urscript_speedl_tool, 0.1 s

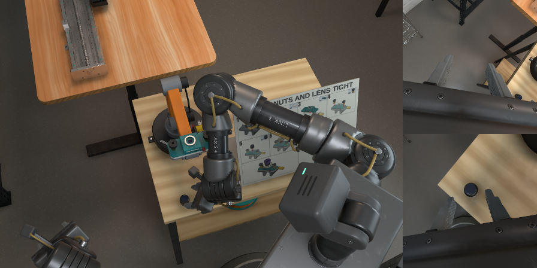R -28 1228 455, -50 85 19, 35 -1 94, 54. L -339 951 252, -47 77 44, 69 0 73, 60. Base. Camera 1308, 0 87 48, 100 0 0

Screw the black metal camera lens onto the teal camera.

speedl(in_tool([0.001, -0.005, 0.054, 0.00, 0.00, 0.00]), a=5) # right
rq_move(131) # right
speedl(in_tool([0.000, 0.000, 0.000, 0.00, 0.00, 0.00]), a=5) # left
rq_move(117) # left
set_base([0.000, 0.000, 0.00])
